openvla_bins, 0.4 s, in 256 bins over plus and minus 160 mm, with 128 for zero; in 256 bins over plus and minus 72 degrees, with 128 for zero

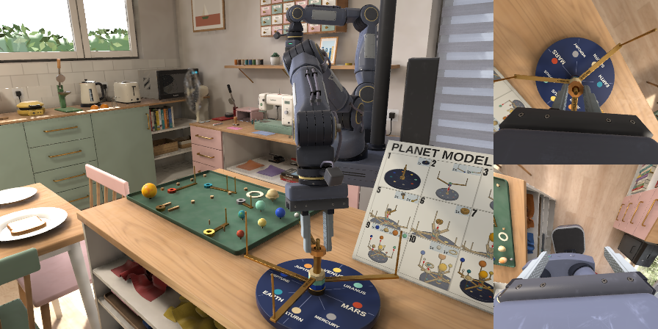R 209 -414 1583, 3 96 29, 46 -27 85, 110. L 137 155 702, 5 99 10, -100 5 -8, 29. Base. Camera 1317, -3 -96 -29

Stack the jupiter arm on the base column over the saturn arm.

128 128 128 128 128 128 255 129 156 137 128 128 128 1 128 128 128
